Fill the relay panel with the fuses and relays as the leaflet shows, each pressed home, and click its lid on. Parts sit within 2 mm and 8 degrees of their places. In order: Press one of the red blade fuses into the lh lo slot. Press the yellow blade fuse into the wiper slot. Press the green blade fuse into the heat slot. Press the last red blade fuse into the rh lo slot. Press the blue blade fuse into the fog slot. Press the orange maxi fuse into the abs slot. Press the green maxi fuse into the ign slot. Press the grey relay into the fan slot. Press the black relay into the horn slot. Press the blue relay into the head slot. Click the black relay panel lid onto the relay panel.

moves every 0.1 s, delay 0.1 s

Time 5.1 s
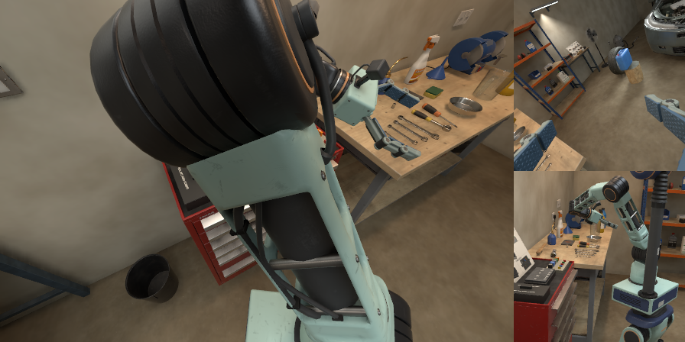C549 R585574341590535475467521408138e495518281

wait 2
R501502500
R502506499501501501500
R503510499503503502500e505499505
R504514498504504503500e508498506
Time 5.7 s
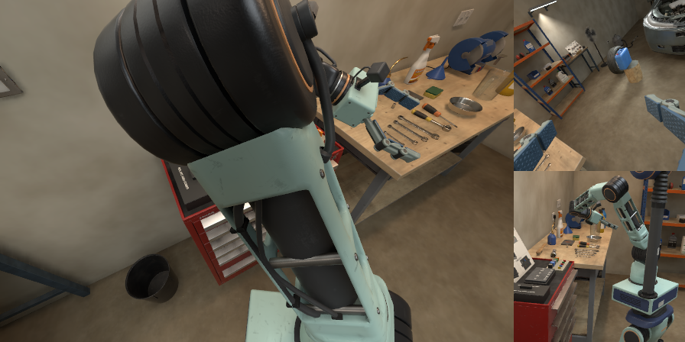C549 R586576341590536474465523409138e496518282

R506517497505505504500e509498507
R506521496505505505500e510498508
R506524496506506505500e512497510
R506527495508508506500e514497511
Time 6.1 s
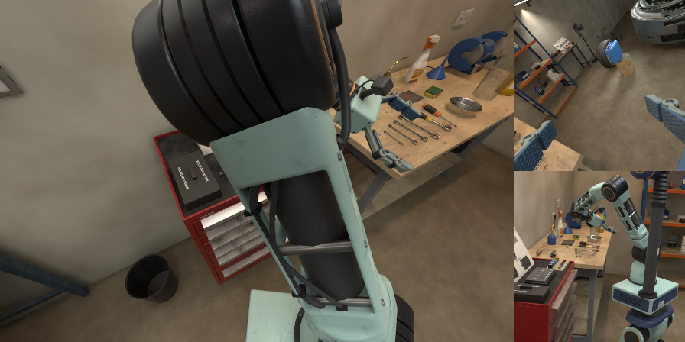C549 R588585339585544470456527414138e500517286

R506529494509510506500e516497511
R506531492510511507500e519497510
R505532491511512507500e521496509
R503533491512513508500e523496509
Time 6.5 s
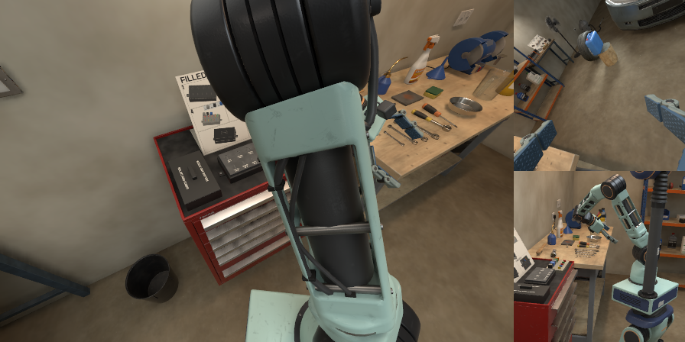C549 R591598336575556465440534427138e507516291

R502534491513515508500e524496509
R500533491513517508500e526496507
R498533491514518508500e528496506
R497531492514519508500e528495503
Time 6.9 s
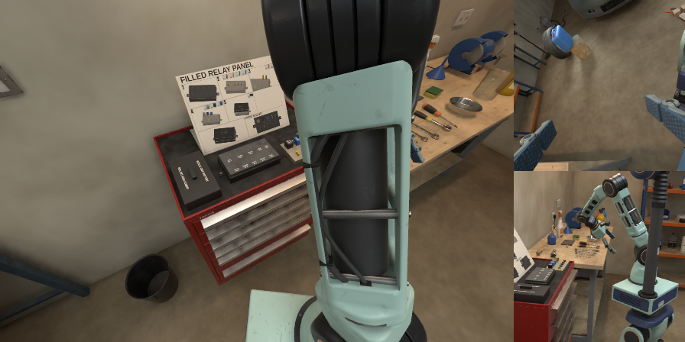C549 R591613332559570460421539452138e517515294

R495529493515521507500e528495501
R493528494515523507500e528495499
R491524496515523507500e528495497
R491521498515524506500e527495494
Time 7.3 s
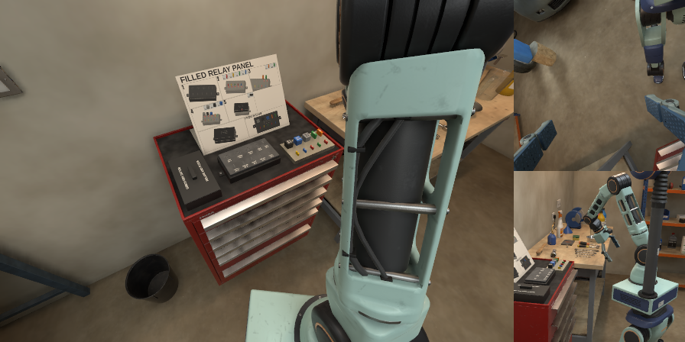C549 R588625329538584461408537490138e529513295

R491518500515525506500e526495492
R491515501514526506500e525495491
R491511503514527506500e523495489
R492508505514527505500e521495487
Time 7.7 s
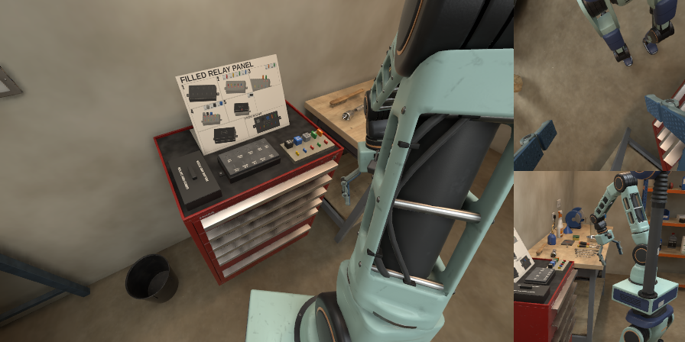C549 R584632330518593469410528533138e539511291

R493505507513526505500e519496487
R494503508512526505500e517496486
R495501509511526504500e515497486
R497498509510526504500e513497485
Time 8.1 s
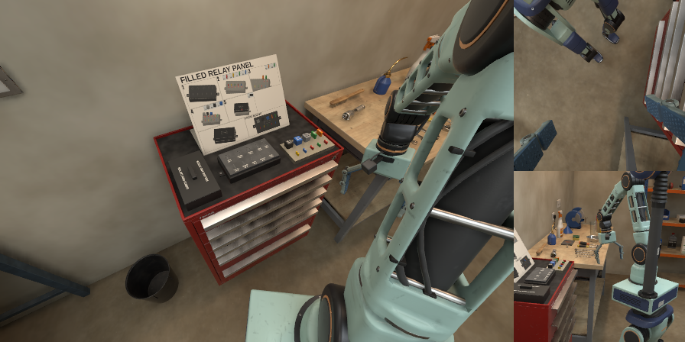C549 R582634333502598483429514569138e547509285

R498496509509525504500e510497486
R499495510509523504500e508497486
R500494509508522504500e507497486
R502494508507520503500e506497487
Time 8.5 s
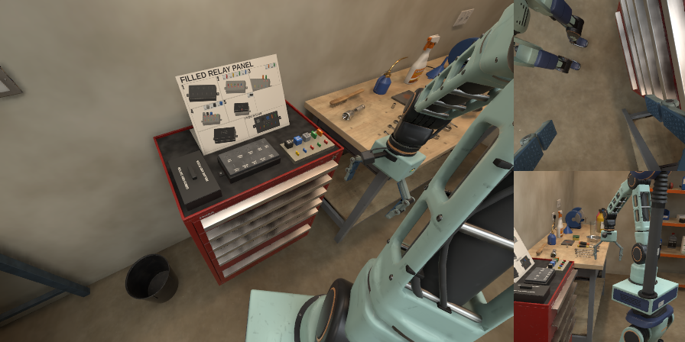C549 R581632337493600497459500591138e550508279

R502493508507519503500e504497488
R502493508506518503500e502497489
R503494506505516503500e502498491
R504494506505514502500e501498491
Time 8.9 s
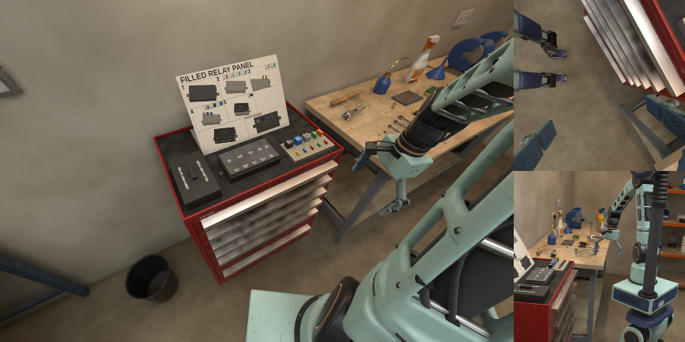C549 R582629340490599508485491598138e552507275

R503494505504512502500e500499492
R502495504503510502500e500499494
R502496503502508501500e500499496
R502497503502506501500
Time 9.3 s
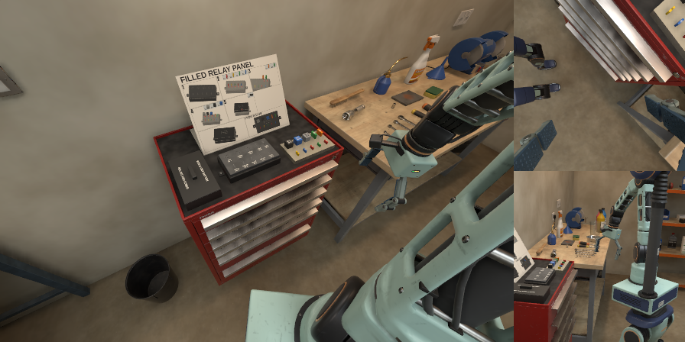C549 R583627342490598514501486599138e552507272

R502498502502504501500
R501499501501502501500
R500500500500501500500
hold
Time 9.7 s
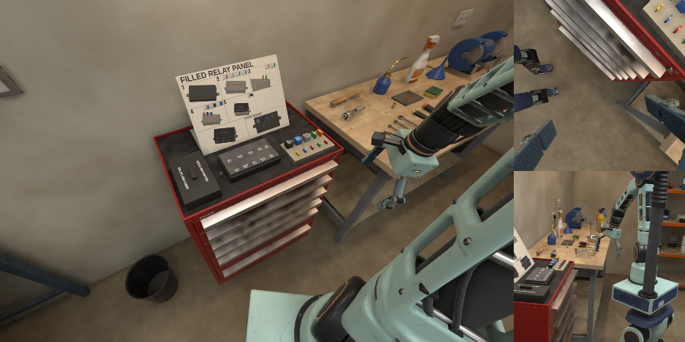C549 R584626343489598517505484599138e552506272

hold
hold
R499500501
R497501505502500501500
R493502513504501503500
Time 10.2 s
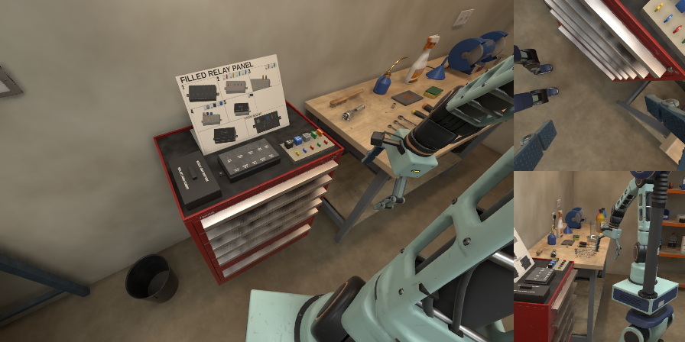C549 R583627344489598518505483598138e552506272

R490503522507502504500
R487503531509503505500e511503505
R484502536511504506500e515504505
R484500542514506507500e516505506
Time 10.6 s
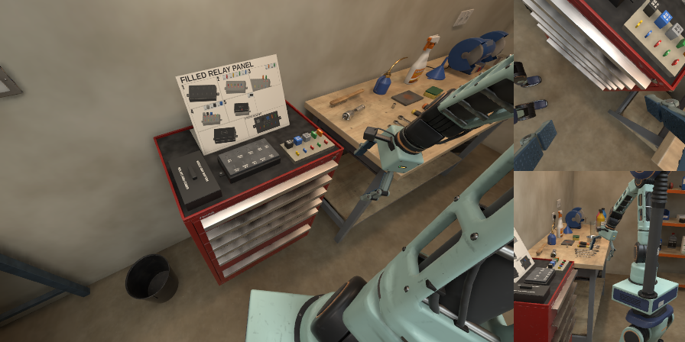C549 R578628356483594530511472595138e556508274

R484498546515508509500e517506507
R486496548515510509500e520508507
R490493549516513509500e522509505
R494491547515516510500e524509503
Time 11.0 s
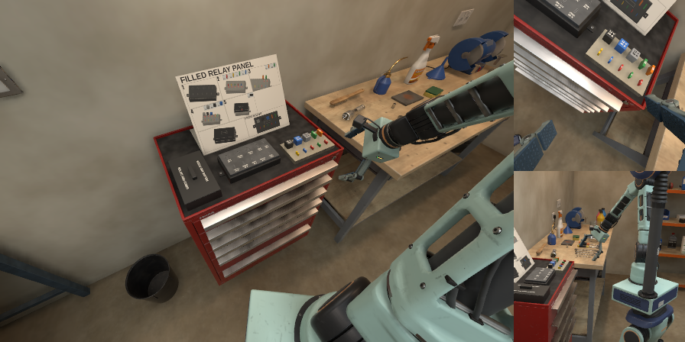C549 R571626379478581555533453582138e564511277

R499490543513518510500
R504490538511520510500
R508491531509521511500
R510493522505522511500
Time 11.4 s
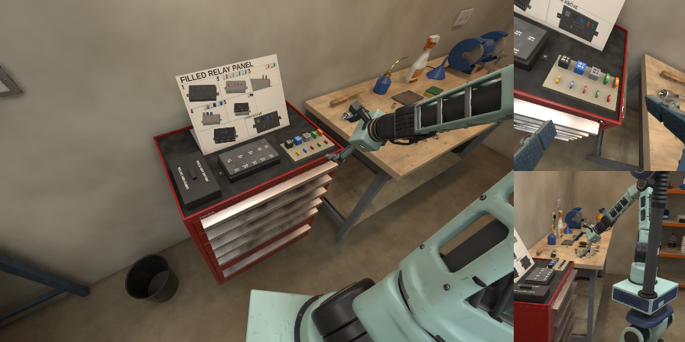C549 R572623393484570570558449564138e575516278

R511496514502522512500
R508498507499520513500e529515492
R507499500496518513500e522512492
R500500496494515513500e522513491
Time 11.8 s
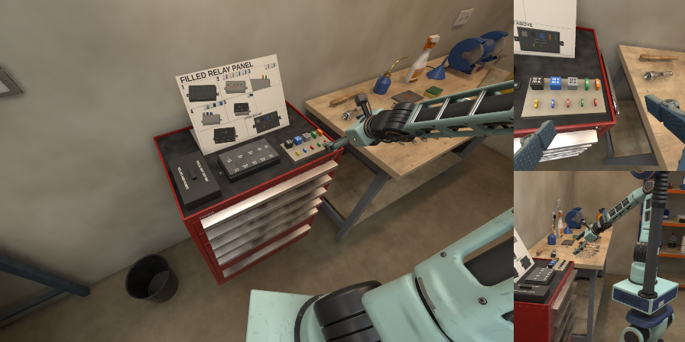C549 R576622397494569572582463543138e587522275

R496501491493513514500e521513489
R493500488493510514500e518512489
R489499488493507512500e516511489
R488498488493505511500e514511490
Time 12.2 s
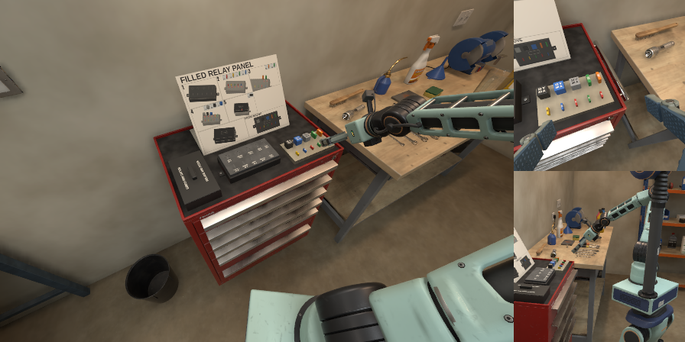C549 R573622392490575566594485531138e595527270

R488497489494504510500e512509492
R490496491496502508500e510508493
R492497493497501506500e508506495
R495499496498501504500e505504497
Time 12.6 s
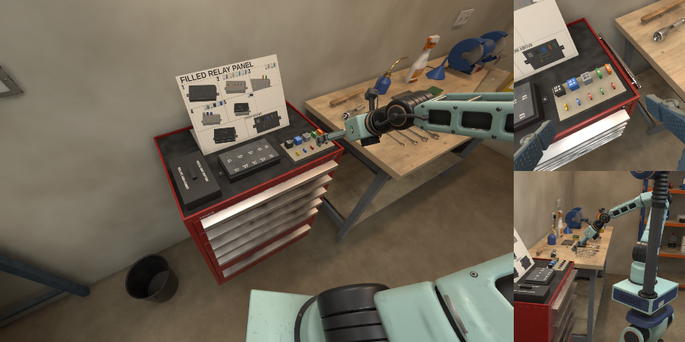C549 R569621388484577561596498528138e599530267

Re503502499
hold
hold
R497506507498497499460
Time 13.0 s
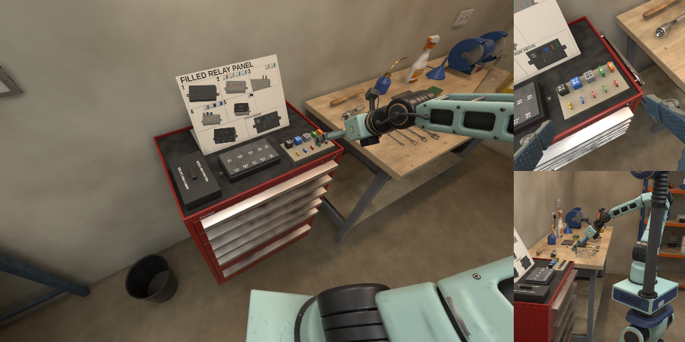C549 R568621388483578561596500527138e599530267

R493512514497495499460
R491516518496494499460
R491516518496494498460
R491515517496494498460
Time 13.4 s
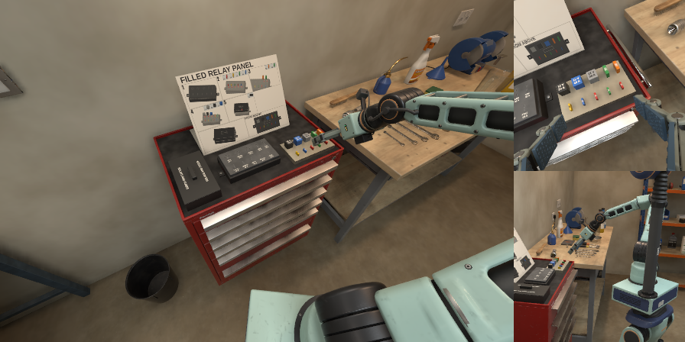C549 R565627394479581555594500535098e603537278

R491516517496494498460
R491515517497494498460
R492514516497494498460
R493512514498495499460
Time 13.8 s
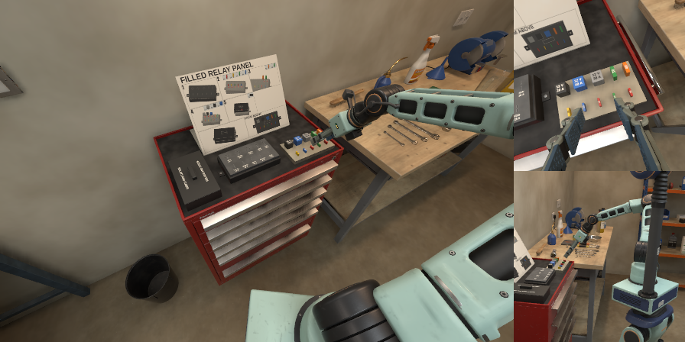C549 R561633402477585548590500544040e604545289

R494511511498496499500
R496507508498497499500
R497504505
R499502502
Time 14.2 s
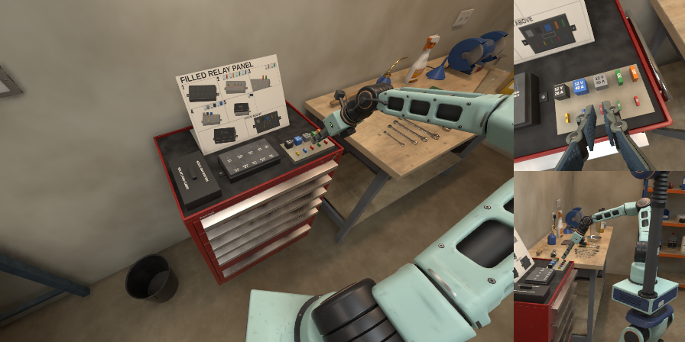C549 R559637405476586544588500548014e604549295

hold
hold
R501504498
R502508497500501500500
R500510499
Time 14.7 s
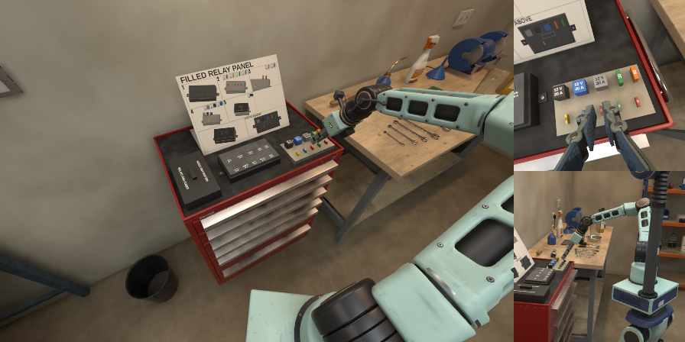C549 R559638405476586544588500548014e604549295

R498510502
R497512504
R498513506
R498512505
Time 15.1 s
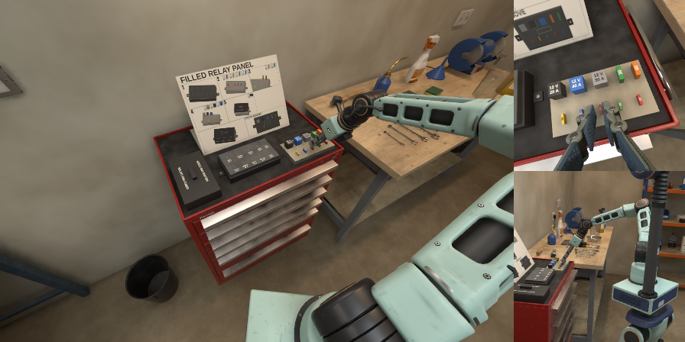C549 R558643406476586544588500547014e604552298

R498510504
R499506502
hold
R500500500
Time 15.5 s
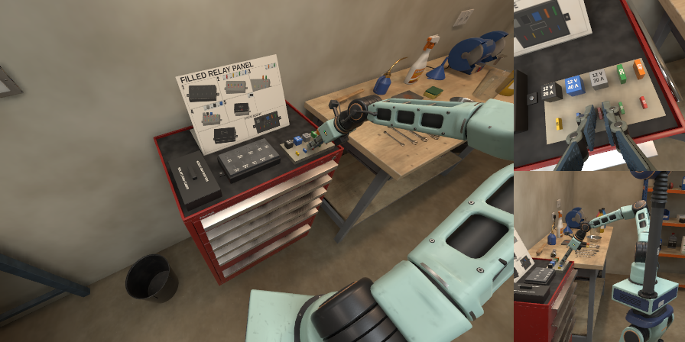C549 R558647407476586544588500547014e603553300

R500500500500500499486
hold
R500500500500500500500
R500500500
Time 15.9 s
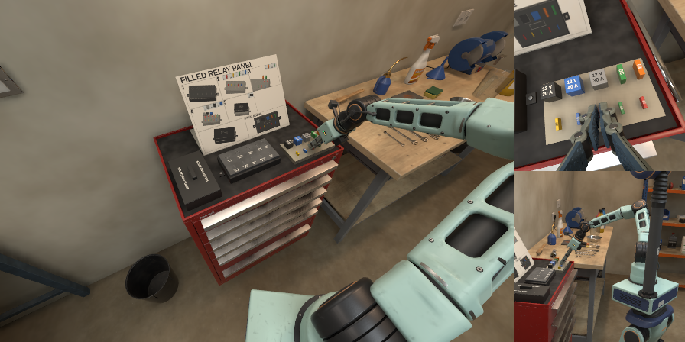C549 R558647407477586544588500547004e603553300

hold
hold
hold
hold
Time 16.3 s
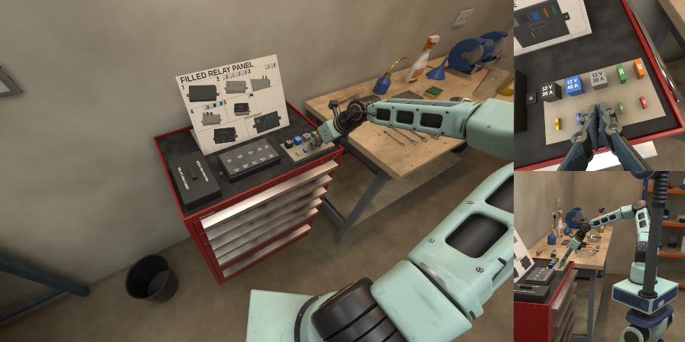C549 R558647407476586544588500547003e603553300

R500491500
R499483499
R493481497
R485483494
